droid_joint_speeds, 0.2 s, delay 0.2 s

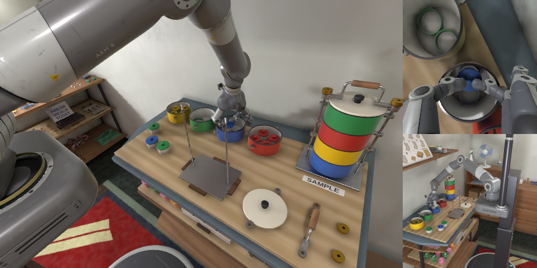R joints 25 63 27 79 -31 44 22, 722 -39 73, 10 18 -98, 86 -51 -1, 9, tips 0 -19 157, 30 102 174, 0 14 160, -30 95 176. Torso joints 865. Base. Camera 115 -411 582, 58 52 -62, 60 -79 -11

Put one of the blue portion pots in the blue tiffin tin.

[0.00, 0.00, 0.00, -0.01, 0.00, 0.00, 0.00, 0.94, 0.000, -0.025, 0.006, 0.000, -0.016, 0.016, 0.000, 0.035, 0.015, 0.000, 0.000, 0.000, 0.000, 0.000, 0.000, 0.00]
